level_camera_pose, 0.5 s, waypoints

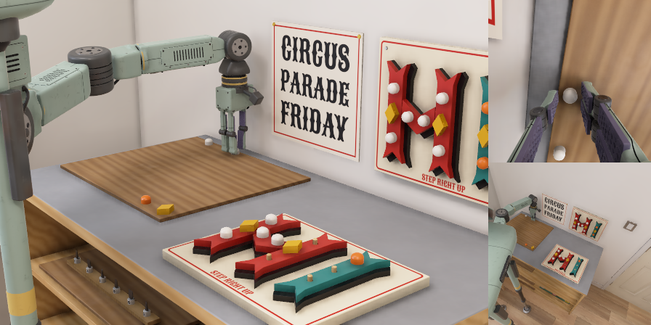R -28 520 1825, 0 100 0, -67 0 -74, 32. Base. Camera 556, 0 30 95, 100 1 0
R493630706500600500433500426032 B500500500

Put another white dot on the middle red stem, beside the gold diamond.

R493632706500600500433500426010
